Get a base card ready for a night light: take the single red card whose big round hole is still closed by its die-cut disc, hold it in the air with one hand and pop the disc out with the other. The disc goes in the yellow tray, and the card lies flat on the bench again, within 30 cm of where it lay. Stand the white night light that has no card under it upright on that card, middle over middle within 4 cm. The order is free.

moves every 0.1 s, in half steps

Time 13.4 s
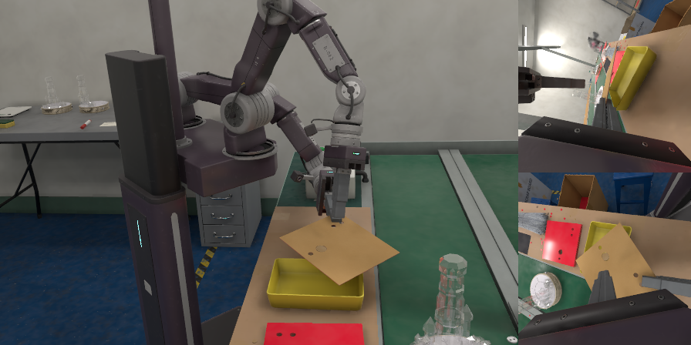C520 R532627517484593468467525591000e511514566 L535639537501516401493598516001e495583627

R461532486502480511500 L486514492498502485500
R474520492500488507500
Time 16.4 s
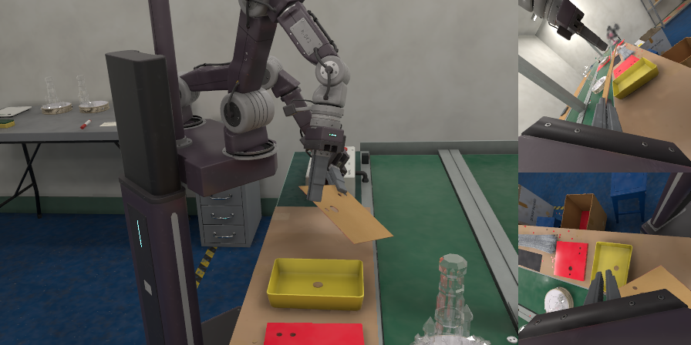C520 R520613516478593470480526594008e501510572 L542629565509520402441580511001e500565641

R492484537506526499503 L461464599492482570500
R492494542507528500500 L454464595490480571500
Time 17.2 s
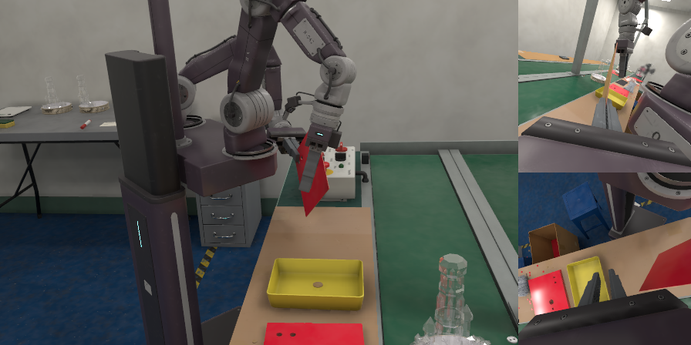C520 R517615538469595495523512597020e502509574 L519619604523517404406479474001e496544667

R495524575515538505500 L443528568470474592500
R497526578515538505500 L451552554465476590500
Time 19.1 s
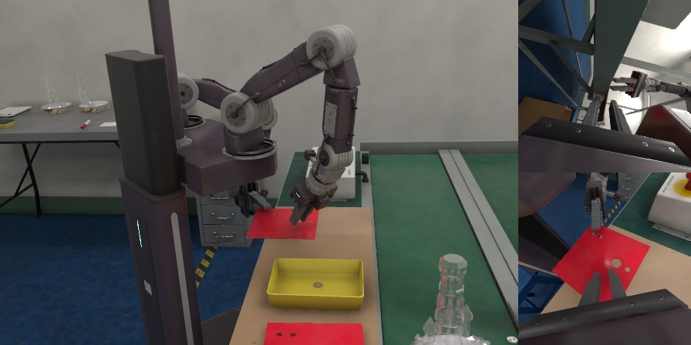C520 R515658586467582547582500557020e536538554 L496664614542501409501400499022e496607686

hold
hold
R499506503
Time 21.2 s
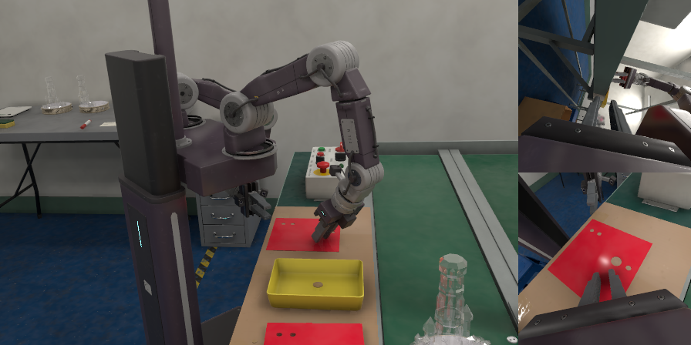C520 R528662566467581548582500557020e536546546 L496664614542501409501400499022e496607686

R502484496
R498484501
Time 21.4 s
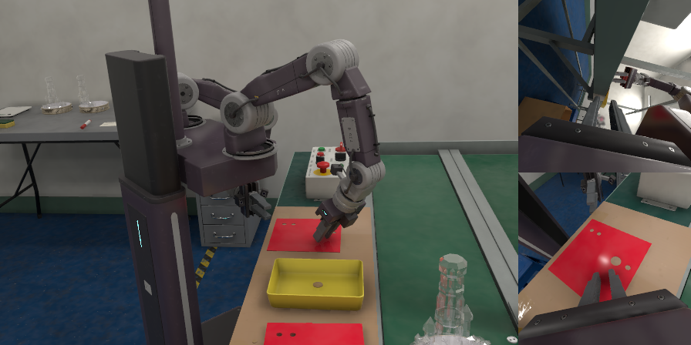C520 R529661566467581548582500557020e535545547 L496664614542501409501400499022e496607686

hold
hold
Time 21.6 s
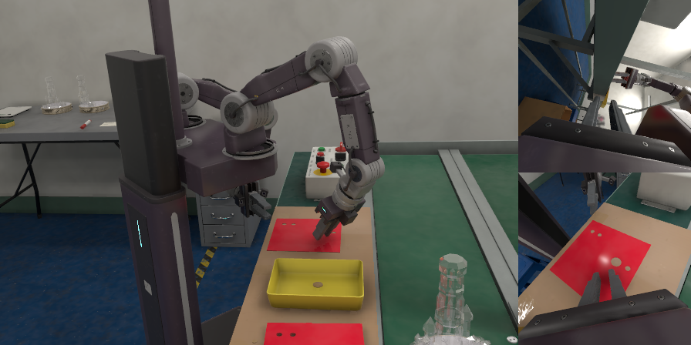C520 R529660566467582548582500557020e535544547 L496664614542501409501400499022e496607686

hold
R501482497 L495500508
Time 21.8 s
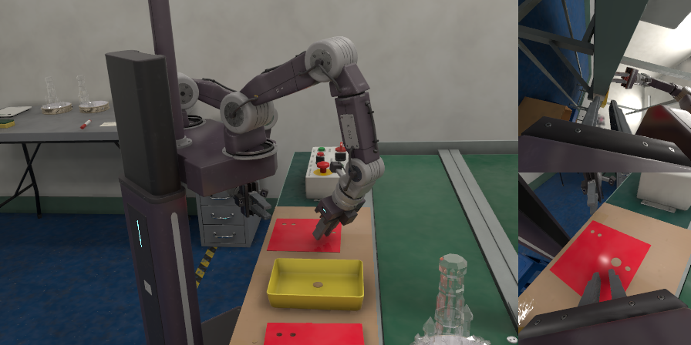C520 R529660566467582547582500557020e535544547 L496664614542501409501400499022e496607686

R503462494500498500500 L490498518
R505440481498488497500 L484498532
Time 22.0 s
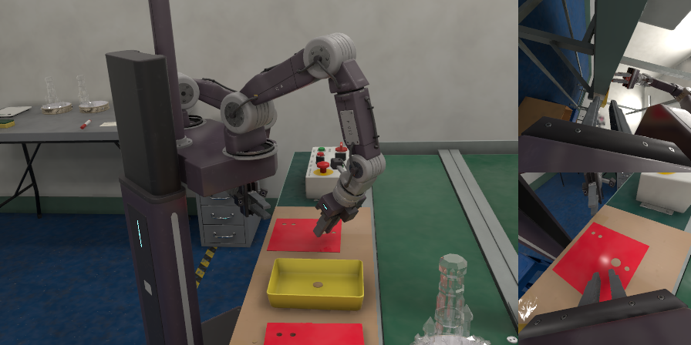C520 R530656565467582547582500557020e534541548 L495664615542501409501400499022e494607689

R509426464494476494506 L480498542
R512426442492456491500 L478500545
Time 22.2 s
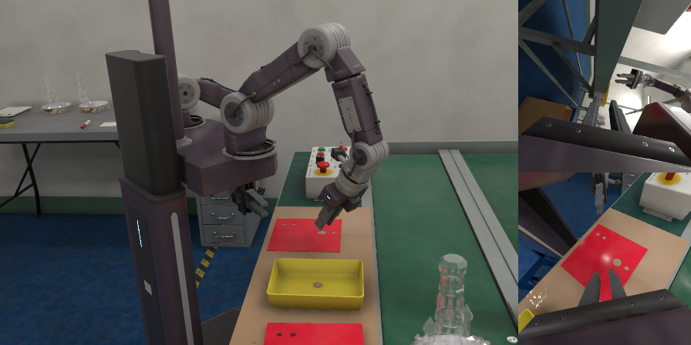C520 R531648561466583543577499564020e531535551 L493663620543501410501400499022e490607697

R514436422489438490522 L479500543
R518448404488426491500 L484498532
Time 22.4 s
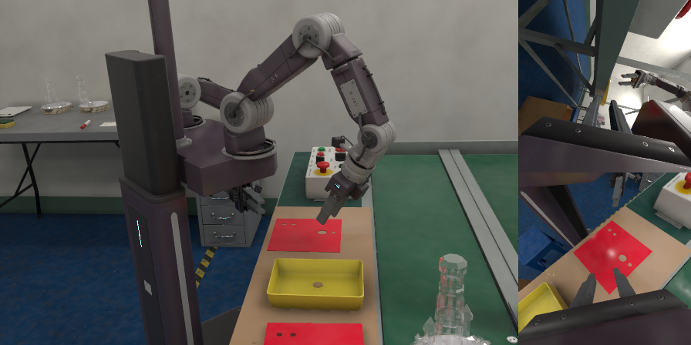C520 R532641553461586532561499579042e529531554 L491664624543501410501400499022e485607705

R523460394488420491515 L488498523
R526468390487418494500
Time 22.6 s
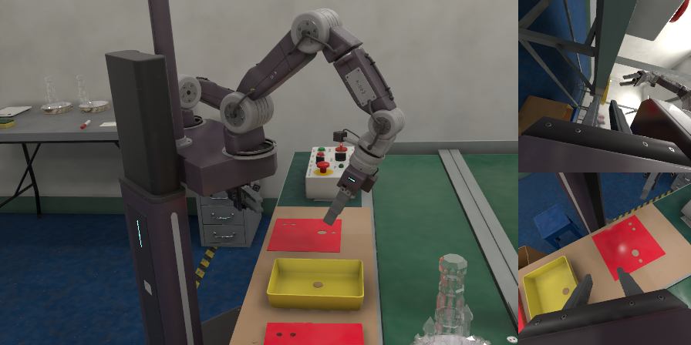C520 R534637542457589516536501593057e529529556 L490663627543501410501400499022e482607708

R529472388486418496514 L498500504
R534474387487418498500
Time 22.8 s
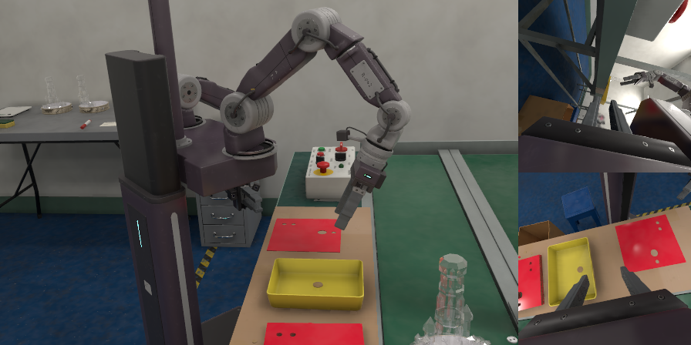C520 R537634530456590499508504600071e529529557 L490663627542501409501400499022e482606709

R536474388487420501514
R537476390488422503500
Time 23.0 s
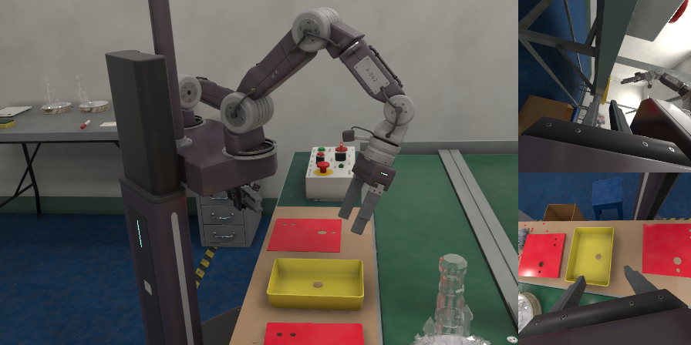C520 R541631519459590484479508597085e529529557 L490664627542501409501400499022e482606709

R540476391487424505513
R541476392486424508500
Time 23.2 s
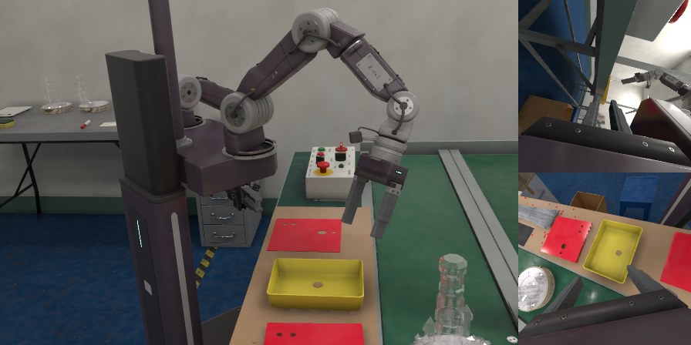C520 R545629507464588470453511588098e529529557 L490664627542501409501400499022e482606709

R544476393486424508500
R545476395487426510500
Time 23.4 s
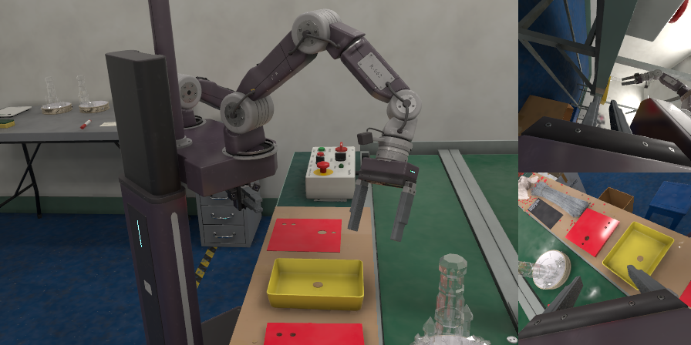C520 R550627496471586457431512571098e529530555 L490664627542501409501400499022e482606709

R547474394485426511500
R549474394484426512500
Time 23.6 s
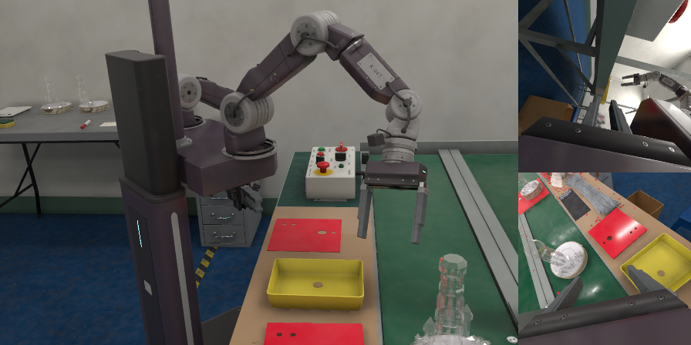C520 R555624484480582447414512550098e528530553 L490664627542501409501400499022e482606709

R550474399482426513503
R549474402480426514500
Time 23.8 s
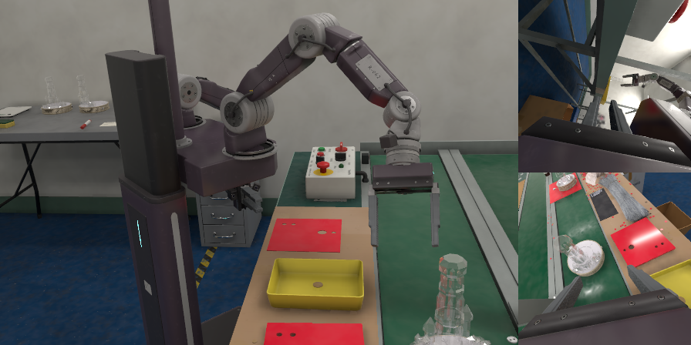C520 R560622473492579439404509525098e527531551 L490664627542501409501400499022e482606709

R547474410480430514500
R536478430484444512500
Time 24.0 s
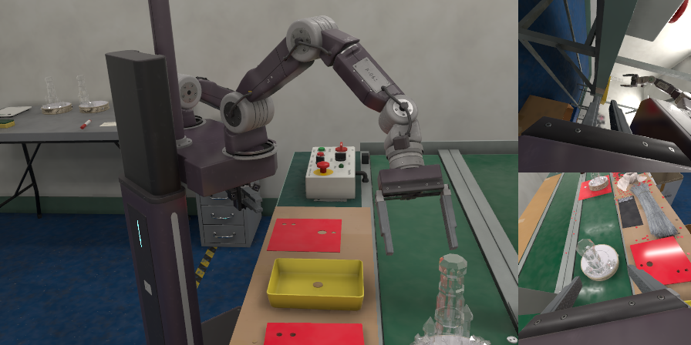C520 R565619464504574433400504499101e525533547 L490664627542501409501400499022e482606709

R524484454486462508500
R514490476491480505500
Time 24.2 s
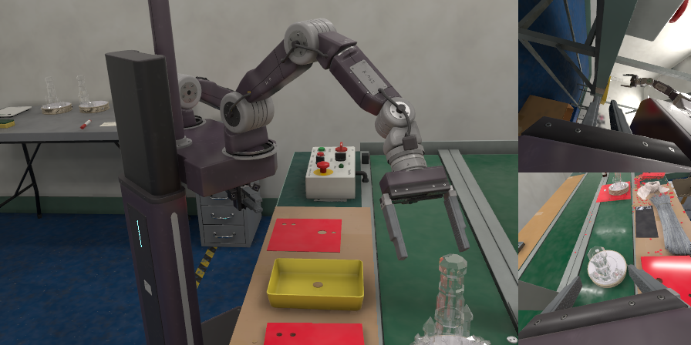C520 R567618458511571431401500484101e524534545 L490663627542501409501400499022e482606709

hold
hold
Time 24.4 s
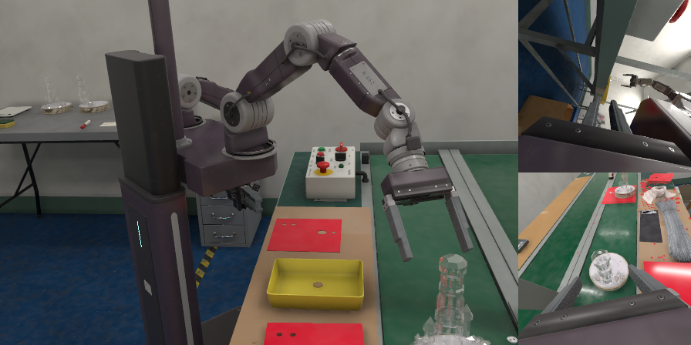C520 R568617457512571430402499481101e524534545 L490663627542501409501400499022e482606709

hold
R500506493
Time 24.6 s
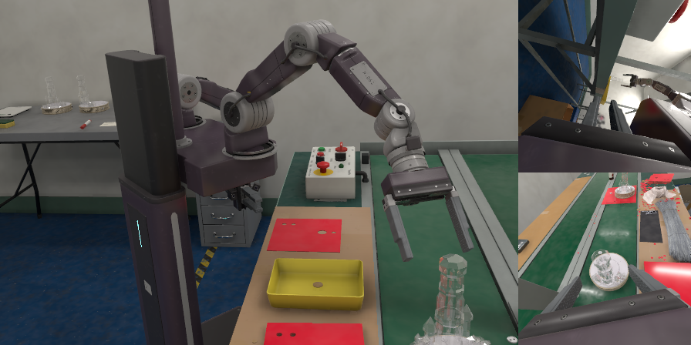C520 R568617457513571430402499481101e524534545 L490664627542501409501400499022e482606709

R503516485501500497500
R504530472
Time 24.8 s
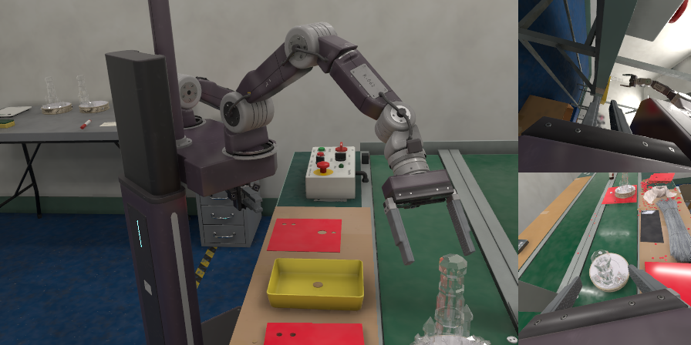C520 R569619456513571430402500481101e525536543 L490664627542501409501400499022e482606709

R506540459
R506544455
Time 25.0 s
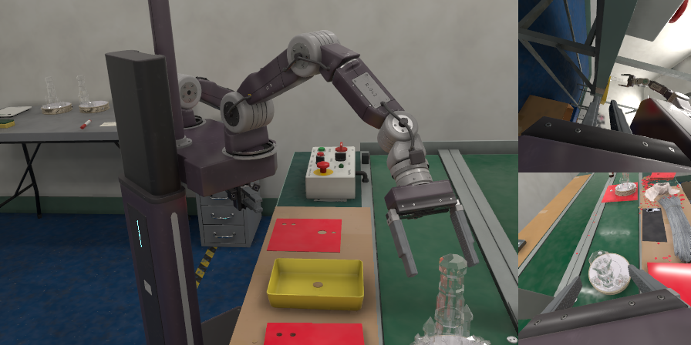C520 R569623451513571431402500482101e526541540 L490664627542501409501400499022e482606709

R508542458
R507534464
